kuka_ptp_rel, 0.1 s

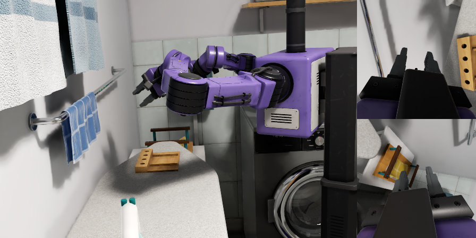R joints 89 16 102 115 -89 -139 52, 506 10 358, 81 -8 -57, 57 -6 82, 40. L joints 109 76 84 135 -103 -76 -6, 527 232 359, 82 -8 -57, -57 6 -82, 40. Torso joints 734. Base. Camera -350 1363 612, 53 -82 -23, -85 -53 -7

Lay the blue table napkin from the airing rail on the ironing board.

R: PTP_REL {A1 -0.03, A2 0.12, A3 0.03, A4 0.09, A5 -0.03, A6 0.05, A7 -0.04}
SET_base({forward 0.0, left 0.0, turn_left 2.52})
